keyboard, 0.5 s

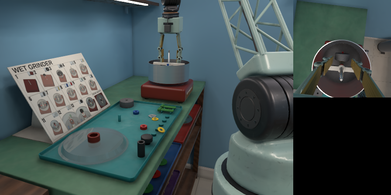R 132 211 1311, 2 100 8, 92 1 -38, 80. Base. Camera 408, 0 31 95, 100 0 0

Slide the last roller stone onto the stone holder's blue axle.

> a9 r89 s15 e14 j1
